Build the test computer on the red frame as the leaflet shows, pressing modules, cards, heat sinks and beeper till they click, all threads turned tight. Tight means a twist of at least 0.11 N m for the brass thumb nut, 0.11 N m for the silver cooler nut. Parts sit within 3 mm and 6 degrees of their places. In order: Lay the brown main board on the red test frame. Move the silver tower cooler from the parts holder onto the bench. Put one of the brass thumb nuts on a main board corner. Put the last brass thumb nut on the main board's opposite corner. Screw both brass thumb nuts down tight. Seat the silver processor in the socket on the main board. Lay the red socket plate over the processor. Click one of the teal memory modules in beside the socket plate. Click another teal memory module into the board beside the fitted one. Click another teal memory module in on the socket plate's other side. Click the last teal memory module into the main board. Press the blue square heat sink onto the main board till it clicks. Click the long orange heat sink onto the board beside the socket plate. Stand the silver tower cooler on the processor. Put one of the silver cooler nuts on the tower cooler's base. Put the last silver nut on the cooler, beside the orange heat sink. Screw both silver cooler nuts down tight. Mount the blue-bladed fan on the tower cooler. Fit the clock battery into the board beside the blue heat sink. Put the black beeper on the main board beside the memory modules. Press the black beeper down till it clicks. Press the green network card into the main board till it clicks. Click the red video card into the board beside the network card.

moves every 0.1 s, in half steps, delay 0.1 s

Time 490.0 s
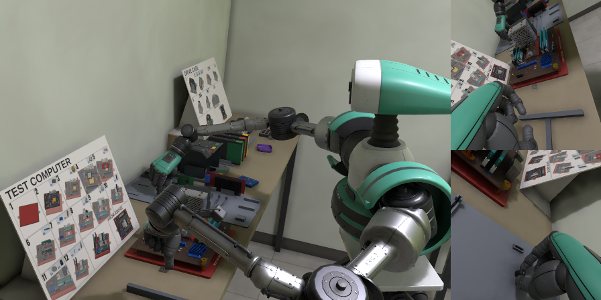C521 R462685621481598508447497415001t515535624i516558625m507544574r490541566l479539559e560616627 L483654469500600499515499401008t517469606i518436608m506456574r490460566l478461560e555623406

Rt501509497
R500494500t501510497m500500497r500500497l501500497
R500486500i501492498m500500497r500500497
R500476500m500500497l501501498
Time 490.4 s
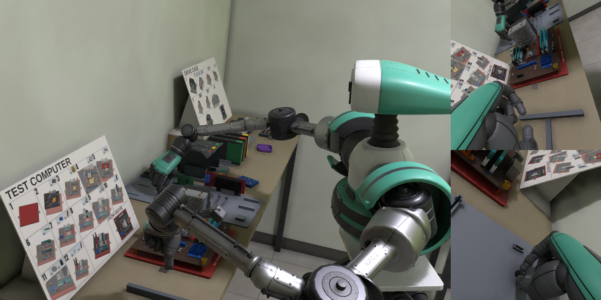C521 R462684621481598508447497415000t515535624i516557625m507544570r490540562l479539556e561615628 L483654469500600499515499401008t517469606i518436608m506456574r490460566l478461560e555623406

R502472499m500500497r500500497l500500498
R500480500
Rt501508498i502490497m500500497r500501497l500500498
hold
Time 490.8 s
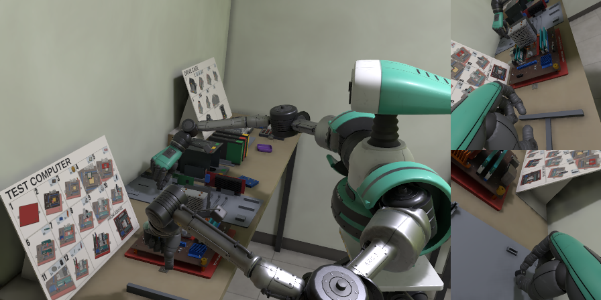C521 R462680621481598508447497415000t515536624i516558626m507544567r490540559l479539553e561614628 L483654469500600499515499401008t517469606i518436608m506456574r490460566l478461560e555623406

Rm500500497r500501498l500501498
R502496499
R506484498e505484507
R515470497500498500500i501492497m500501499r500501499l500501499
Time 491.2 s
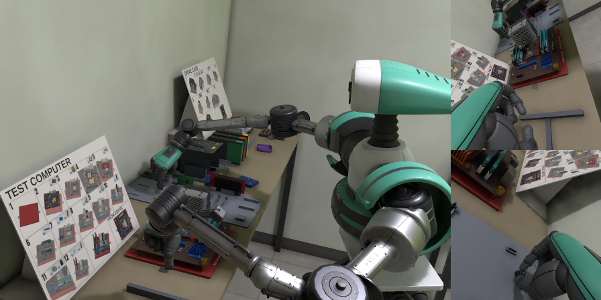C521 R462679621481598508447497415000t515535624i517557626m507544564r490541557l478541551e562613629 L483654469500600499515499401008t517469606i518436608m506456574r490460566l478461560e555623406

R543466488500496500500
R573470479500494500500
R597474472500494500500
R609476464499492498500
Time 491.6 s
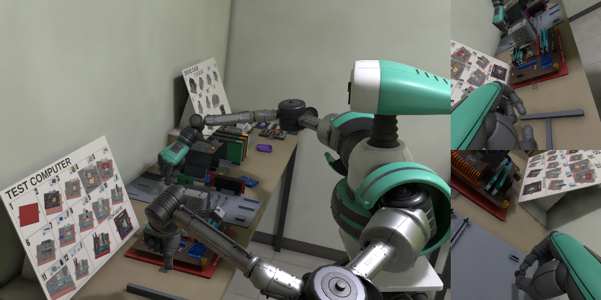C521 R473673618480598508450497414001t515535624i516557625m507545563r490542556l478541551e577609638 L483654469500600499515499401008t517469606i518436608m506456574r490460566l478461560e555623406

R609478454499492498500
R605478445499490498500
R597476434498490497500
R589476425498490497500
